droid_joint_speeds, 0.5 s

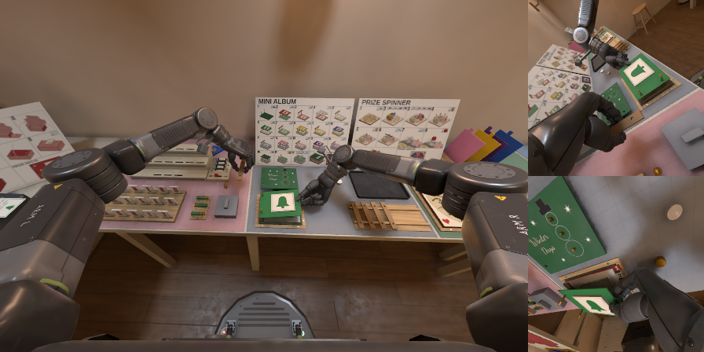R joints 80 38 -107 69 136 -71 80, 449 -125 63, -45 87 -18, 0 -21 -98, 0, tips 14 40 124, 24 53 125, 6 53 125, -10 43 56, -22 42 51. L joints 80 26 -85 62 114 -66 -64, 555 84 116, 0 -1 -100, 3 100 -1, 15, tips 15 -29 125, 24 -59 126, 7 -60 125, -10 -41 64, -22 -40 58. Torso joints 316. Base. Head 0 47. Camera 85 0 605, 66 0 -75, 0 -100 0

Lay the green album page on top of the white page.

[0.01, -0.03, -0.03, 0.00, -0.04, 0.01, 0.06, 1.00, 0.002, 0.000, 0.000, 0.000, 0.000, 0.000, 0.001, 0.002, 0.002, 0.000, 0.000, 0.000, 0.000, 0.000, 0.000, 0.00, 0.00, 0.00, 0.00, 0.00, 0.00, 0.00, 0.99, 0.000, 0.000, 0.000, 0.002, -0.002, 0.000, 0.000, 0.000, 0.000, 0.000, 0.000, 0.002, -0.001, 0.000, 0.002, 0.000, 0.000, 0.000, 0.000, 0.00, 0.00]
